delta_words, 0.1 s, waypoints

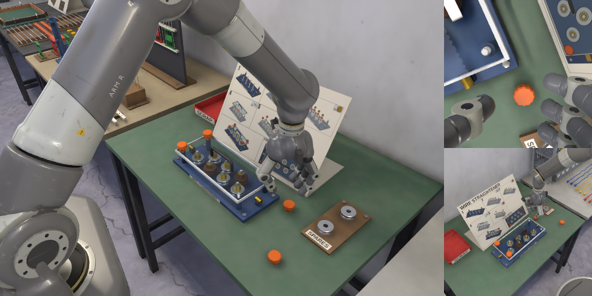R 146 640 687, 0 100 0, 97 0 23, 48, tips 0 -37 175, 30 34 178, 0 35 179, -30 34 178. Base. Camera 725, -2 60 80, 100 4 0

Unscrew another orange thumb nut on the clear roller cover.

R left 43 up 31 away 51 cw 34 open 1t500500500i500499500m500500500r500499500
